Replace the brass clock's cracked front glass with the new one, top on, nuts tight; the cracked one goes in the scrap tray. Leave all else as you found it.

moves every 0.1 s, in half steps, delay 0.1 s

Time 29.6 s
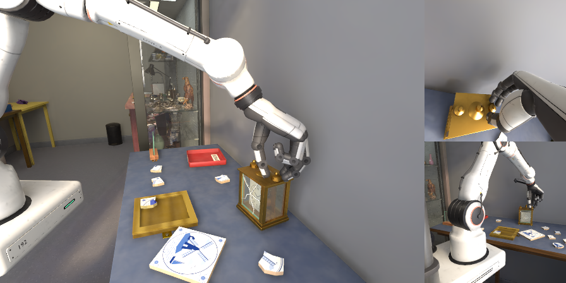C517 R540559379499600501598501482026t521543677i534590678m509590678r486557593l469556584e409460372

R500498500497546499500
R499498498497538499500
R499500498497526499500
R499498498498514501500
hold
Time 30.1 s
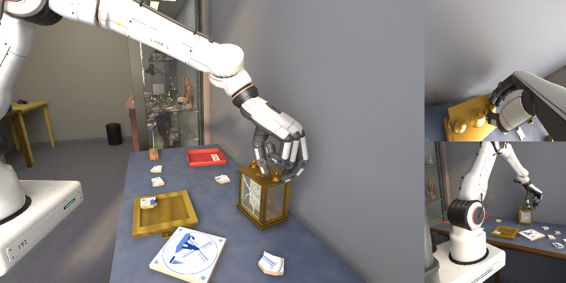C517 R540559379500600501588500453026t521543677i534590678m509590678r486557594l470555584e411462375

hold
hold
hold
R497498499500498500500t500504500i500495500m500496500
Rt500505500i500494500m500495500
R497498499500498500500i500493500m500494500
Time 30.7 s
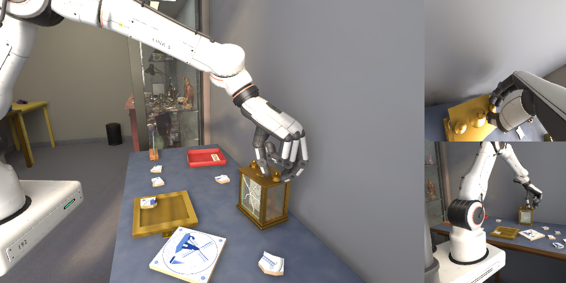C517 R540559379500600500589500454020t522546677i534586679m509587678r486557594l470555584e411462375

Rt500504500i500493499m500494499
Rt500504500i500498499m500499499
R497498499500496500500t500501500i500497499m500498499
R497498499500486500500t500504499i499496499m500497499r500500499l500500499
R497498499500474500500t500507497i499493498m500494498r500500496l501501496
